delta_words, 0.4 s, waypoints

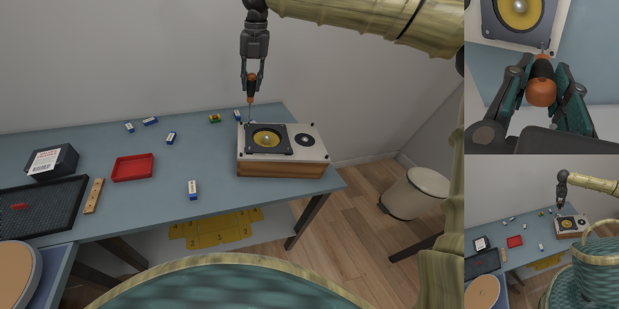R 65 276 603, 0 100 -1, -99 0 13, 31. Base. Head 3 46. Camera 569, 0 72 70, 100 0 0

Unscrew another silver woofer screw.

R right 1 up 4 near 1 ccw 15 close 9 B500500499 E497500
